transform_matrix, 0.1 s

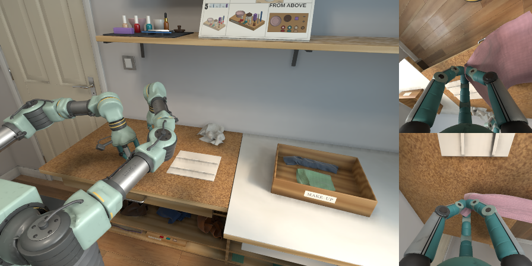R 685 -151 153, 22 13 -97, -85 51 -12, 0, tips 0 -6 149, 6 3 148, -8 7 149. L 458 -151 153, 0 -25 -97, 0 97 -25, 0, tips 0 7 148, 7 -5 148, -6 -5 149. Base. Camera -164 -583 666, 85 22 -47, 26 -97 1
right matrix: -0.473 -0.853 0.220 0.685 -0.852 0.506 0.134 -0.151 -0.225 -0.124 -0.966 0.153; gripper: 0.000; thumb: 0.000 -0.006 0.149; index: 0.006 0.003 0.148; middle: -0.008 0.007 0.149
left matrix: -1.000 0.001 0.004 0.458 0.000 0.968 -0.250 -0.151 -0.004 -0.250 -0.968 0.153; gripper: 0.000; thumb: 0.000 0.007 0.148; index: 0.007 -0.005 0.148; middle: -0.006 -0.005 0.149
base: 0.000 0.000 0.000

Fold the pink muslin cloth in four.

right matrix: -0.475 -0.855 0.209 0.685 -0.857 0.503 0.113 -0.169 -0.201 -0.125 -0.971 0.132; gripper: 0.008; thumb: 0.000 0.010 0.140; index: -0.011 -0.007 0.137; middle: 0.011 -0.006 0.137
left matrix: -1.000 0.002 0.005 0.458 0.000 0.966 -0.257 -0.169 -0.005 -0.257 -0.966 0.133; gripper: 0.007; thumb: 0.000 -0.008 0.140; index: -0.010 0.006 0.137; middle: 0.012 0.007 0.136
